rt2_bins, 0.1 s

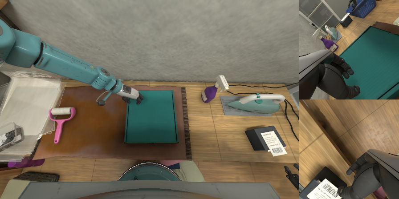R 225 -669 90, 95 16 -26, -26 -4 -96, 21, tips 15 22 124, 15 72 125, 6 44 74. L 537 89 150, 0 0 -100, 0 100 0, 30, tips 15 -25 124, 21 -69 125, 4 -70 125. Base. Head 0 65. Camera 284 0 726, 42 0 -91, 0 -100 0

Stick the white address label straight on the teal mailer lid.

0 134 130 127 128 128 128 218 128 128 128 128 127 128 128 128 128 128 128 128 128 128 128 177 128 128 128 128 128 128 128 128 128 128 128 128 128 128
